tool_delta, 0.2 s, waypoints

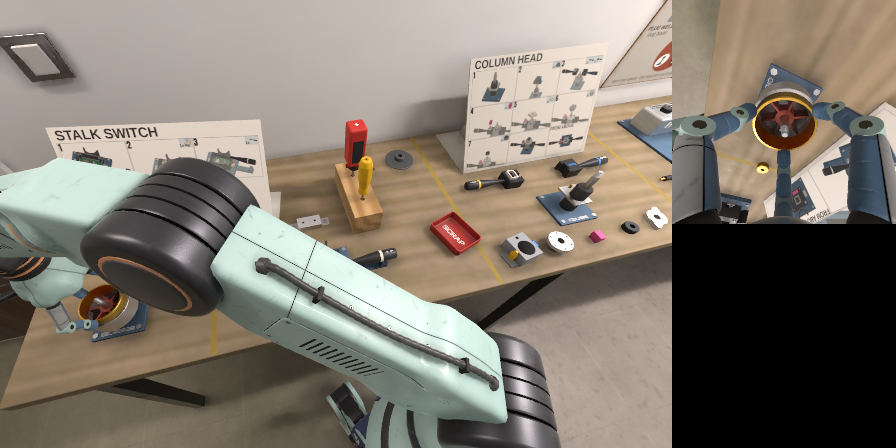R -454 533 205, 1 100 0, -15 0 99, 71, tips 0 -43 147, 38 22 146, -37 21 146. Base. Head -33 54. Camera 1466, 0 81 59, 100 0 0

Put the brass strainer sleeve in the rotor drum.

R500500507500501500486t500511498i486491497m514492497 B500500500 E501500
